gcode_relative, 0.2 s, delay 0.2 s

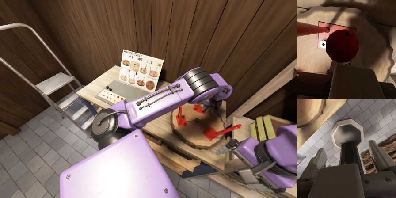R 356 -44 277, 0 0 -100, 0 -100 0, 94. L 653 199 83, 12 7 -99, 50 -87 0, 16. Base. Head 58 49. Camera 91 66 664, 35 56 -75, 85 -53 0

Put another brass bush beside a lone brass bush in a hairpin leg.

T2 G91 G1 X-0.3 Y0.6 Z-7.9 A0.0 B0.0 C0.0 S0.5
